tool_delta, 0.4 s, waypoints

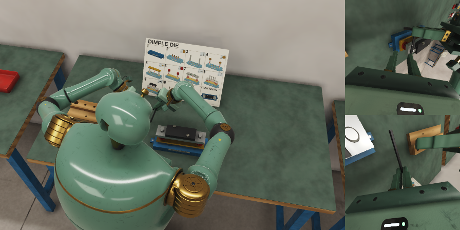R -70 1212 977, -59 79 17, -75 -62 23, 5. L -141 1197 945, 62 71 -34, 62 -71 -33, 27. Base. Camera 1352, 0 79 61, 100 0 0

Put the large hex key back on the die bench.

R486508518486484518495 L500500500 B500500500
